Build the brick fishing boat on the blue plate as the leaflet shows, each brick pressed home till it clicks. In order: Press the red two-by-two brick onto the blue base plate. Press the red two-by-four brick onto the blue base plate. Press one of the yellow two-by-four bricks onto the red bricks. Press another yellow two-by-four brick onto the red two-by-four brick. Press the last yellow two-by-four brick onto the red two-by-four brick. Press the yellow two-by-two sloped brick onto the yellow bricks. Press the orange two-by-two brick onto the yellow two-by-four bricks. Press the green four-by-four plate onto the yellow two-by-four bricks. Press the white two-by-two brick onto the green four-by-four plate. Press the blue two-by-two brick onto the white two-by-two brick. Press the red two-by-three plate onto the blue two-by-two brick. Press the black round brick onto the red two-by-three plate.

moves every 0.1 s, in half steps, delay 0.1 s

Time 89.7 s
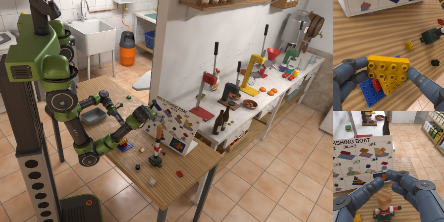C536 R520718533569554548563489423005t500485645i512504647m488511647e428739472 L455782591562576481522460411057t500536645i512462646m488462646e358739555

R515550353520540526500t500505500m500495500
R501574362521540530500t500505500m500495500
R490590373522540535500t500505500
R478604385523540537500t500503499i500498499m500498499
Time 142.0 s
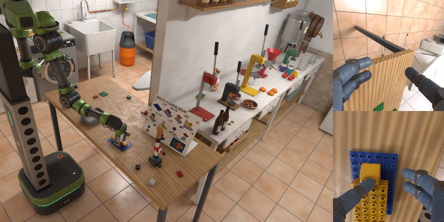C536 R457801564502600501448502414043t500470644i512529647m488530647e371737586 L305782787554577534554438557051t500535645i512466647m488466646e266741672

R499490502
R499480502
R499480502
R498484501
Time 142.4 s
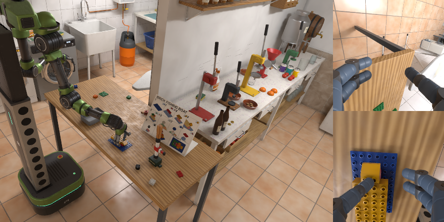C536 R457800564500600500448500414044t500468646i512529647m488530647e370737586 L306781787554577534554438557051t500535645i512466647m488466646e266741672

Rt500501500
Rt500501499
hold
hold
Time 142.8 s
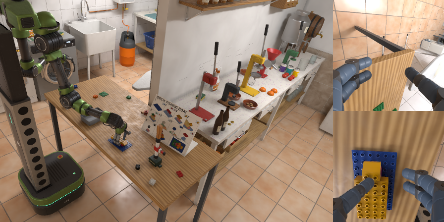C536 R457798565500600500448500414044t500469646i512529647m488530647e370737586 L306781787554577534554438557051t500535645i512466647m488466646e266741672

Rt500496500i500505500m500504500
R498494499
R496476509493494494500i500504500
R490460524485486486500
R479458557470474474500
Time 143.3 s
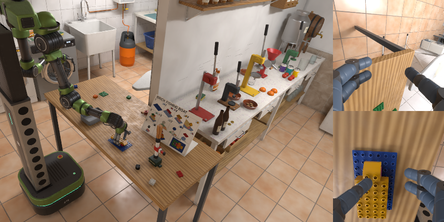C536 R457798565500600499448499414050t500466646i512533647m488533647e370737587 L306781787554577534554438557051t500535645i512466647m488466646e266741672

R467464588460462463500
R455470618455454457500
R446472635458448456500
R440478642466448462500
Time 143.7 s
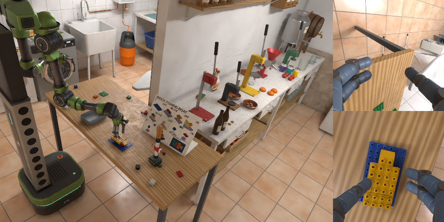C536 R453791577520596481465489407051t500465646i512534647m488534647e353741596 L306781787554577534554438557051t500535645i512466647m488466646e266741672

R436484642475446469500
R435492640484448475500
R433498640490448481500
R431502637495448486500
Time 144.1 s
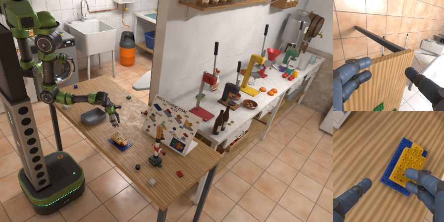C536 R444788601546585475491476403051t500465646i512534647m488534647e331740598 L305781787554577534554438557051t500535645i512466647m488466646e266741672

R427506636498448491500
R425508636502448494500
R424510635505448497500
R424508633507448498500
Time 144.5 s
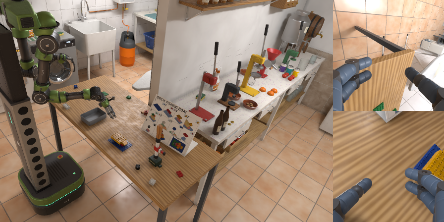C536 R433788625557581488518473406051t500465646i512534647m488534647e321738591 L306781787554577534554438557051t500535645i512466647m488466646e266741672

R424508633508448500500
R424508633510450503500
R424508633511450505500
R422506633510452509500
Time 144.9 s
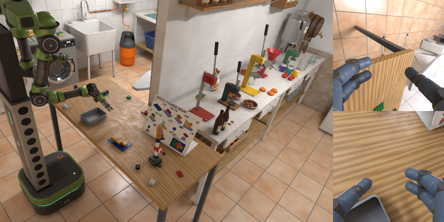C536 R422789646560580505542474413051t500465646i512534647m488534647e321737584 L305781787554577534554438557051t500535645i512466647m488466646e266741672

R422506633510452511500
R420508632507454512500
R418510632506456516500
R416510631501458519500
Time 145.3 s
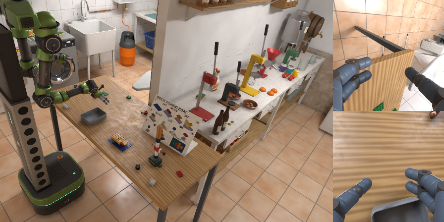C536 R407790671551582527568481429051t500465646i512534647m488534647e330738583 L305781787554577534554438557051t500535645i512466647m488466646e266741672

R416510631497458520500
R417508629494460523500
R417508627492462525500
R420506616493468527500
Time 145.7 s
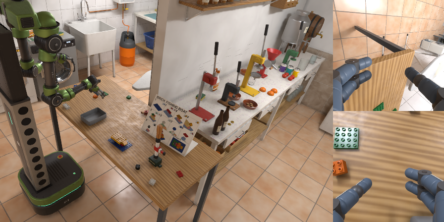C536 R393792694535586536584488447051t500465646i512534647m488534647e341741592 L306781787554577534554438557051t500535645i512466647m488466646e266741672

R426506601495474528500
R442510574500482525500
R456514549503490521500
R475512524
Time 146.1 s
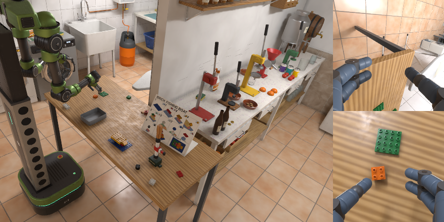C536 R380794712516591538593499462051t500465646i512534647m488534647e349741606 L306782787554577534554438557051t500535645i512466647m488466646e266741672

hold
hold
hold
hold
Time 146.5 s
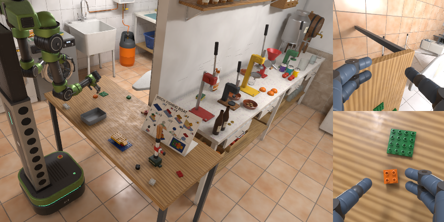C536 R376796715510591539593505464051t500465646i512534647m488534647e350740609 L305781787554577534554438557051t500535645i512466647m488466646e266741672

hold
hold
R501500496
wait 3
R500504500487500503500t500503500i500497500m500497500
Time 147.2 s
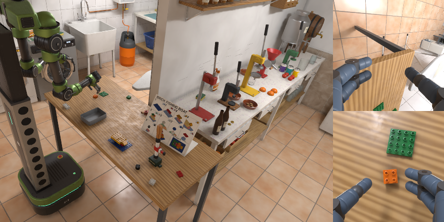C536 R377796715510591539593505464051t500465646i512534647m488534647e350740609 L305781787554577534554438557051t500535645i512466647m488466646e266741672

R501510504473498508500t500509498i500493499m500494499
R503516511458498512500t500503500i500497500m500497500
R503524513447498513500t500510498i500492499m500492499
R503538511449500512500t500498500i500501500m500501500
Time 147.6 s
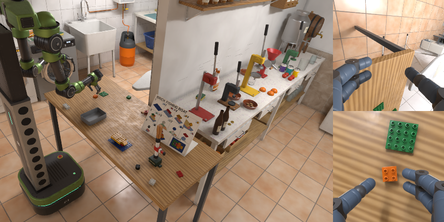C536 R377798716506597524593503464042t500471645i512529646m488530646e353739616 L305781787554577534554438557051t500535645i512466647m488466646e266741672

R502548507458500510500t500497500m500501500
R499552502473500508500t500495501
R501546498
R499532496
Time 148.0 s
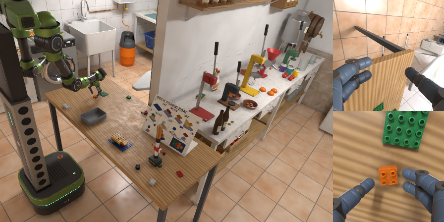C536 R377807717500600501593500464043t500469645i512530646m488529646e359734631 L305782787554577534554438557051t500535645i512466647m488466646e266741672

hold
hold
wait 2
R500500500t500505500i500496500m500496500
R500502500501502498500
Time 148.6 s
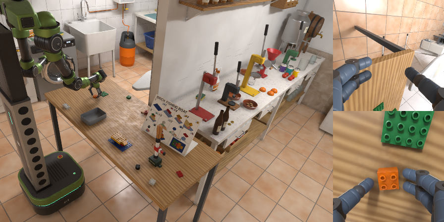C536 R377810717500600500593500464044t500469645i512530646m488530646e360733633 L305781787554577534554438557051t500535645i512466647m488466646e266741672

Rt500505500i500496500m500496500
Rt500505500i500496500m500496500
Rt500505500i500496500m500496500
R499494498t500505500i500496500m500496500
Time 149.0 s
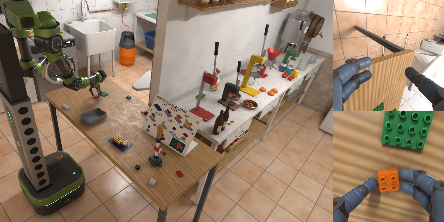C536 R377810717500600500593500463035t500474645i512526646m488526646e360733633 L305781787554577534554438557051t500535645i512466647m488466646e266741672

R502474494505500503500t500505500i500496500m500496500
R509452488513504507500t500505498
R530448464530516518500t500518493i500487496m500487496
R553456437547528527500t500529485i500477491m500477491
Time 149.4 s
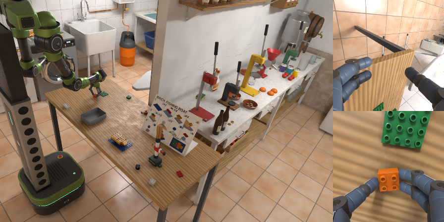C536 R377807717499600503593502462029t500478646i512523647m488523647e360734631 L305782787554577534554438557051t500535645i512466647m488466646e266741672

R576464408558542530500t500531484i500473489m500473489
R588464393561552528500t500530484i500472488m500472488
R593464382556558523500t500529485
R594462378547560516500
